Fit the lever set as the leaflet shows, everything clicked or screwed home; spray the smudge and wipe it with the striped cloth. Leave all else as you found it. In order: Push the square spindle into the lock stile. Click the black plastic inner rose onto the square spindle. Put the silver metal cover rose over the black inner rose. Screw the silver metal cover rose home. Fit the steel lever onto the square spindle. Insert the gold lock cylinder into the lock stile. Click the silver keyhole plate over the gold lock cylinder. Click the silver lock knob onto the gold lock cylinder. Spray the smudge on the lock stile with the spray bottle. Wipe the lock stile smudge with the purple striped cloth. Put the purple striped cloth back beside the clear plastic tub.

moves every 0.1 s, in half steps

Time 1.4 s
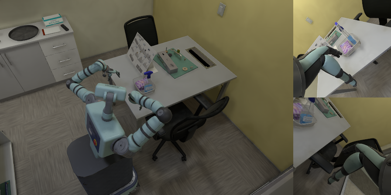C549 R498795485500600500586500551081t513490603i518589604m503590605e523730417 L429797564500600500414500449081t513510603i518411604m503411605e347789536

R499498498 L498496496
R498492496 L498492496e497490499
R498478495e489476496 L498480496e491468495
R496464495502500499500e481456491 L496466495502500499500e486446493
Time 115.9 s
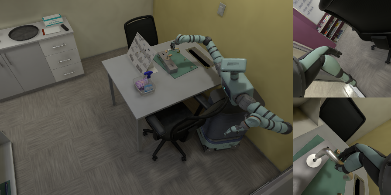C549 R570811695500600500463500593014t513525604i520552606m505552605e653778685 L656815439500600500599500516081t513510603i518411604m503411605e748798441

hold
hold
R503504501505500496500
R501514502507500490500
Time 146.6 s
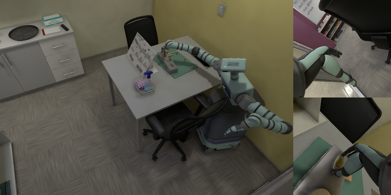C549 R548838712501600500465500594031t513510605i513570606m505537554e630804678 L656815439500600500599500516081t513510603i518411604m503411605e748797441

hold
R502496499t501505500i500494500
Rt500502500i500498500
R502496499t500499500i500501500
R502494499
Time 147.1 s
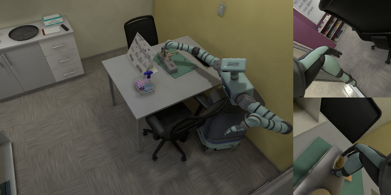C549 R548838712501600500465500594033t513509605i513571606m505538554e630805678 L656815439500600500599500516081t513510603i518411604m503411605e748797441

R503484501t500498500i500502500
R504476500t499502500i500499500m500499508
R504482498t500507500i501494500m500499507
R502490499t500509500i501493500m500500503
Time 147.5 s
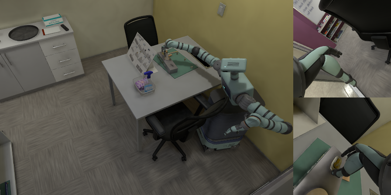C549 R548835712501600500465500594031t513510605i513570606m505536560e630803678 L656815439500600500599500516081t513510603i518411604m503411605e748797441

Ri500493500m500500497
R502498499t499502500i499498500m500500502
Ri499499500
Rt500504499i500494499m500500503
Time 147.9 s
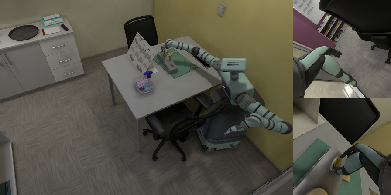C549 R548835712501600500465500594022t513516605i513565606m505536560e630803678 L656815439500600500599500516081t513510603i518411604m503411605e748797441

R504498498t500501500i500497500m500500502
R504500498t500503500i500496500m500500501
R503502501t500499500i500501500
R503504501
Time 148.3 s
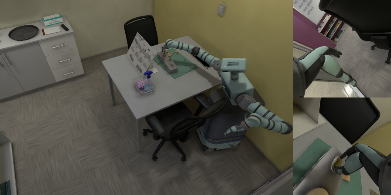C549 R548835712501600500465500594018t513518604i513561605m505536562e630804678 L656815439500600500599500516081t513510603i518411604m503411605e748797441

R502506499t500499500i500501500
R502508499
R502510499
R503512501
